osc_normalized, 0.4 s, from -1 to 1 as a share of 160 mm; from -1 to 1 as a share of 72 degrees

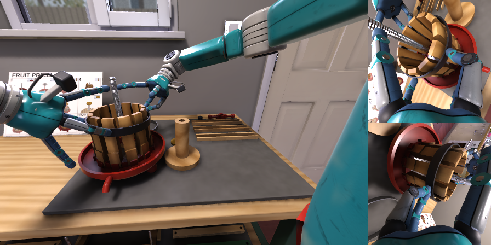R 533 -283 156, -11 78 -61, 56 56 61, 88, tips 0 -5 123, 98 0 106, 0 96 108, -6 0 120. L 493 -128 160, 23 -77 -60, -97 -25 -5, 82, tips 0 48 123, 91 0 113, 0 -47 123, -91 0 113. Base. Head -46 24. Camera 141 -67 298, 63 -66 -41, -72 -70 0

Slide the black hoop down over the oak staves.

[-0.003, 0.017, -0.026, 0.012, 0.044, 0.002, -0.16, 0.000, 0.000, 0.000, 0.000, 0.000, 0.000, 0.000, 0.000, 0.000, 0.000, 0.000, 0.000, 0.001, 0.014, -0.001, 0.012, 0.038, 0.000, -0.06, 0.000, 0.000, 0.000, 0.000, 0.000, 0.000, 0.000, 0.000, 0.000, 0.000, 0.000, 0.000, 0.000, 0.000, 0.000, 0.000, 0.000]
